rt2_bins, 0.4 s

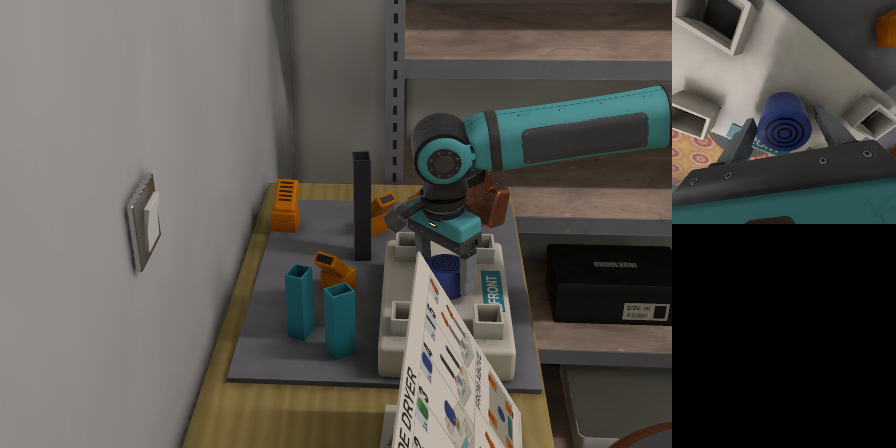R 560 -100 95, -7 -5 -100, 53 -85 0, 79. Base. Camera 892 1083 873, -12 -86 -49, -99 15 -2

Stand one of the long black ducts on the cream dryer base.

0 127 128 142 128 128 128 71 128 128 128
